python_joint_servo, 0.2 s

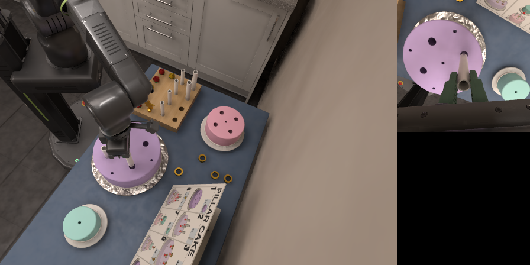R joints 54 40 80 0 60 -55, 312 -465 226, 0 0 -100, 0 -100 0, 18. Torso joints 472. Base. Camera 427 -753 869, 14 46 -88, 99 -9 11
arm.servo_j([0.951, 0.696, 1.400, 0.000, 1.046, -0.952])
arm.gripper.move(0.018)
torso.move(0.472)
base.move(0.000, 0.000, 0.000)

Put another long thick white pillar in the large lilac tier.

arm.servo_j([0.951, 0.701, 1.400, 0.001, 1.040, -0.952])
arm.gripper.move(0.010)
